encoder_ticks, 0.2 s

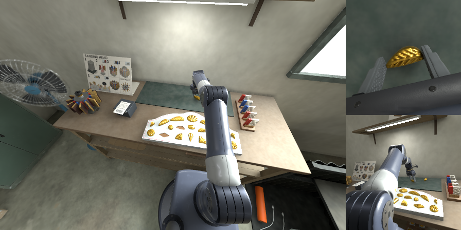R joints -11 75 28 -9 69 -130, 749 105 43, 17 -12 -98, -58 -81 0, 59. Torso joints 538. Base. Camera 16 169 707, 60 12 -79, 19 -98 0
1918,2898,2371,1941,2832,568,59,538,0,0,2048

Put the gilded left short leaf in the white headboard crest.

1915,2865,2400,1942,2837,564,57,539,0,0,2048
